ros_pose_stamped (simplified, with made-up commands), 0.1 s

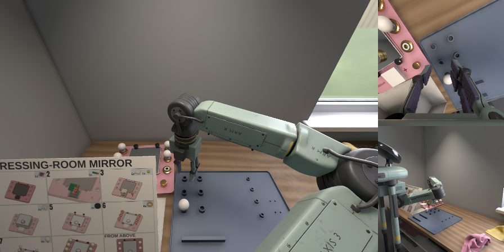R 593 9 120, 1 0 -100, -43 -90 -1, 44. Base. Camera 245 0 548, 82 0 -57, 0 -100 0
pose: {position: {x: 0.5931, y: 0.0094, z: 0.1196}, orientation: {x: -0.976, y: 0.218, z: -0.005, w: 0.002}}
gripper: {position: 0.0442}
base: {forward: 0.0000, left: 0.0000, turn_left: 0.000}

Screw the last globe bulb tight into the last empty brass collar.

pose: {position: {x: 0.5421, y: 0.0132, z: 0.1127}, orientation: {x: -0.999, y: 0.041, z: 0.001, w: 0.000}}
base: {forward: -0.0001, left: 0.0001, turn_left: 0.000}
